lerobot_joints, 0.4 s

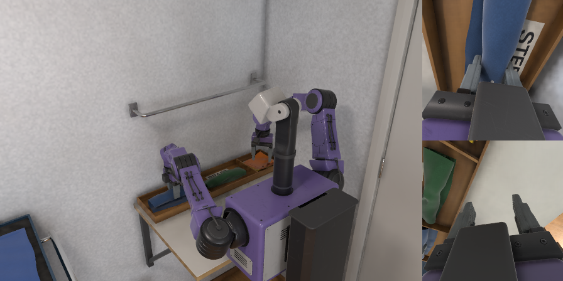R joints 158 17 -1 101 -1 -67 71, 499 -326 152, 0 0 -100, -76 -65 0, 66. L joints 113 -13 10 46 17 -78 131, 643 79 39, 0 0 -100, 100 0 0, 39. Torso joints 679. Base. Camera -599 695 1001, 74 -50 -45, -57 -82 -3
{"right_j1.pos": 157.8, "right_j2.pos": 17.3, "right_j3.pos": -0.6, "right_j4.pos": 101.1, "right_j5.pos": -0.7, "right_j6.pos": -67.0, "right_j7.pos": 71.3, "right_grip.pos": 70, "left_j1.pos": 112.9, "left_j2.pos": -13.2, "left_j3.pos": 10.5, "left_j4.pos": 46.4, "left_j5.pos": 16.9, "left_j6.pos": -78.0, "left_j7.pos": 130.6, "left_grip.pos": 41, "t1.pos": 678.7, "forward.pos": 0.0, "left.pos": 0.0, "turn_left.pos": 0.0}

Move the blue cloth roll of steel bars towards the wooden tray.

{"right_j1.pos": 158.0, "right_j2.pos": 17.3, "right_j3.pos": -0.7, "right_j4.pos": 101.3, "right_j5.pos": -0.8, "right_j6.pos": -66.9, "right_j7.pos": 71.2, "right_grip.pos": 70, "left_j1.pos": 113.6, "left_j2.pos": -13.1, "left_j3.pos": 10.6, "left_j4.pos": 47.1, "left_j5.pos": 17.0, "left_j6.pos": -78.0, "left_j7.pos": 130.6, "left_grip.pos": 31, "t1.pos": 678.9, "forward.pos": 0.3, "left.pos": 0.0, "turn_left.pos": 0.0}
